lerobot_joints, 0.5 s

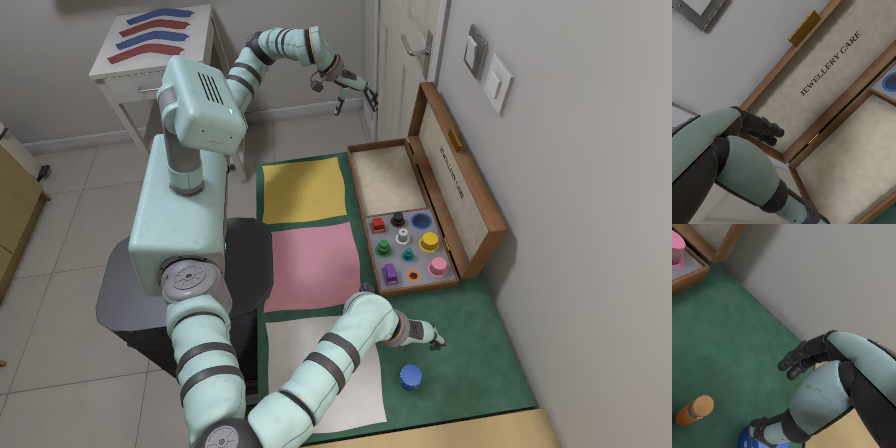R joints 107 100 -94 128 -136 67 -127, 520 -324 98, 1 0 -100, 99 -14 1, 55, tips 13 6 104, 18 73 106, 3 73 105. L joints 93 88 -38 123 122 -113 96, 494 248 263, 0 0 -100, -100 0 0, 81, tips 13 10 103, 18 -89 104, 3 -90 105. Torso joints 128. Base. Camera 374 -582 883, 3 60 -80, 99 -13 -7
{"right_j1.pos": 106.6, "right_j2.pos": 100.1, "right_j3.pos": -93.9, "right_j4.pos": 127.5, "right_j5.pos": -135.8, "right_j6.pos": 67.1, "right_j7.pos": -127.2, "right_grip.pos": 68, "right_thumb_x.pos": 13.0, "right_thumb_y.pos": 5.8, "right_thumb_z.pos": 104.0, "right_index_x.pos": 17.9, "right_index_y.pos": 73.4, "right_index_z.pos": 105.8, "right_middle_x.pos": 3.3, "right_middle_y.pos": 73.2, "right_middle_z.pos": 105.1, "left_j1.pos": 92.7, "left_j2.pos": 87.7, "left_j3.pos": -38.3, "left_j4.pos": 123.3, "left_j5.pos": 121.9, "left_j6.pos": -112.6, "left_j7.pos": 96.1, "left_grip.pos": 100, "left_thumb_x.pos": 12.7, "left_thumb_y.pos": 10.3, "left_thumb_z.pos": 103.3, "left_index_x.pos": 17.8, "left_index_y.pos": -89.0, "left_index_z.pos": 104.3, "left_middle_x.pos": 3.4, "left_middle_y.pos": -89.5, "left_middle_z.pos": 105.2, "t1.pos": 128.2, "forward.pos": 0.0, "left.pos": 0.0, "turn_left.pos": 0.0}

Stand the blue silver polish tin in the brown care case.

{"right_j1.pos": 98.7, "right_j2.pos": 105.1, "right_j3.pos": -96.7, "right_j4.pos": 127.1, "right_j5.pos": -140.1, "right_j6.pos": 57.8, "right_j7.pos": -123.3, "right_grip.pos": 68, "right_thumb_x.pos": 12.9, "right_thumb_y.pos": 5.8, "right_thumb_z.pos": 104.0, "right_index_x.pos": 17.8, "right_index_y.pos": 73.6, "right_index_z.pos": 105.8, "right_middle_x.pos": 3.4, "right_middle_y.pos": 72.5, "right_middle_z.pos": 105.1, "left_j1.pos": 92.7, "left_j2.pos": 87.6, "left_j3.pos": -38.3, "left_j4.pos": 123.2, "left_j5.pos": 121.8, "left_j6.pos": -112.6, "left_j7.pos": 96.1, "left_grip.pos": 100, "left_thumb_x.pos": 12.7, "left_thumb_y.pos": 10.3, "left_thumb_z.pos": 103.3, "left_index_x.pos": 17.8, "left_index_y.pos": -89.0, "left_index_z.pos": 104.3, "left_middle_x.pos": 3.4, "left_middle_y.pos": -89.5, "left_middle_z.pos": 105.2, "t1.pos": 128.2, "forward.pos": 0.0, "left.pos": 0.0, "turn_left.pos": 0.0}
